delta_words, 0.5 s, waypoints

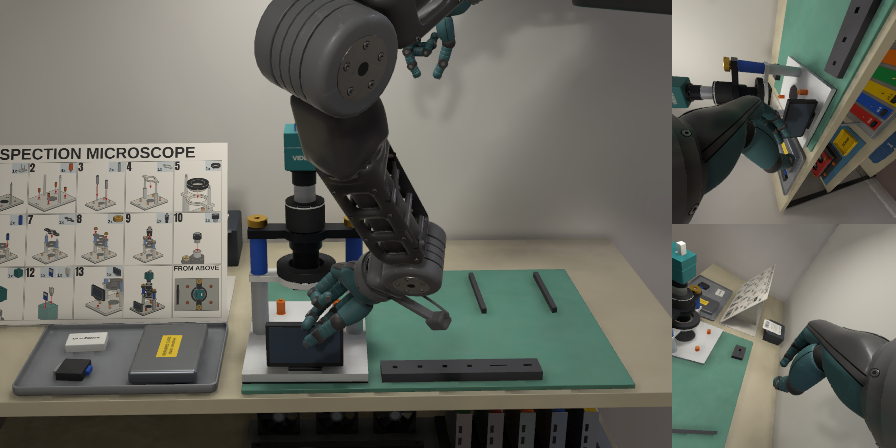R 150 323 1611, -1 100 0, -97 -1 25, 9, tips 15 29 124, 15 64 125, 7 43 74, -10 40 66. L -34 584 1159, -71 71 1, -3 -2 -100, 26, tips 14 -28 124, 24 -71 126, 7 -66 125, -10 -40 66. Base. Camera 701, 0 35 94, 100 1 0

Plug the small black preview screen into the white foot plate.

R down 1 near 1 open 1t500500500i500500500m500501500r500500500 L left 15 down 1 near 49 tipaway 0 close 3t499500500i499505499m500499500r500500499 B500500500
